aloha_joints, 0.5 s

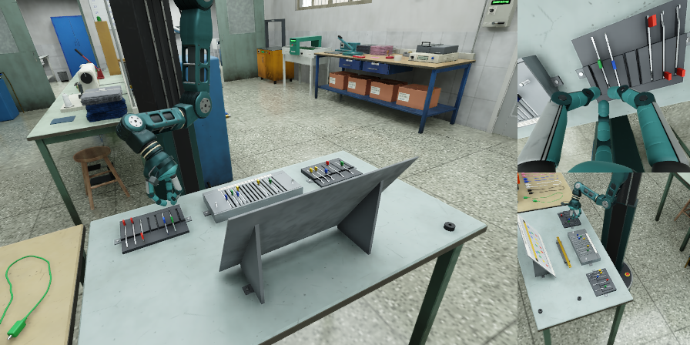R joints 106 5 93 41 -102 88, 61 -324 896, 1 0 -100, -99 11 0, 15, tips 0 -15 152, 14 8 152, -14 8 153. Torso joints 828. Base. Camera 568 -937 1375, -28 83 -48, 96 28 -6
[1.850, 0.091, 1.615, 0.710, -1.788, 1.532, 0.10, 0.000, -0.015, 0.152, 0.014, 0.008, 0.152, -0.014, 0.008, 0.153, 0.828, 0.000, 0.000, 0.000]

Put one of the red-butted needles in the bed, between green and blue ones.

[2.044, 0.376, 1.201, 0.694, -1.695, 1.433, 0.10, 0.000, -0.015, 0.152, 0.013, 0.008, 0.152, -0.014, 0.008, 0.153, 0.828, 0.000, 0.000, 0.000]
